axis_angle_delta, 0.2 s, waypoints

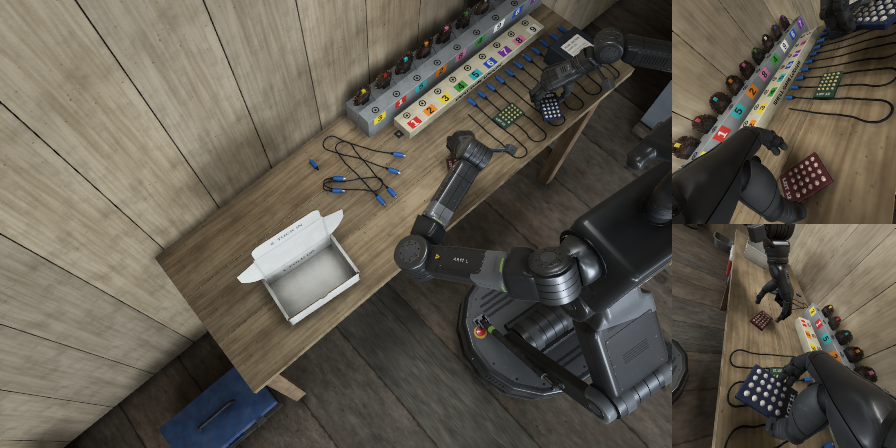R 452 -223 123, 0 0 -100, 47 88 0, 50, tips 15 12 125, 23 77 125, 6 77 125, -10 43 56, -22 41 51. L 469 59 60, 0 0 -100, -87 49 0, 77, tips 15 -1 125, 24 -92 126, 6 -93 126, -10 -40 66, -21 -39 60. Base. Camera -64 706 1484, 37 -14 -92, -54 -84 -9

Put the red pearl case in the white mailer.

right position: 0.0 0.0 0.0; gripper: 3.5; thumb: 0.1 1.8 -0.2; index: -0.1 -0.9 -0.1; middle: 0.0 -0.9 -0.2; ring: 0.0 -0.1 0.0; little: 0.0 0.0 0.0
left position: -0.2 0.0 -2.8; rotation: 0.51 -0.86 0.01 0.4; gripper: 6.9; thumb: 0.0 -0.4 0.0; index: 0.0 0.3 0.0; middle: 0.0 0.3 0.0; ring: 0.0 0.0 0.0; little: 0.0 0.0 0.0
base: 0.0 0.0 0.0
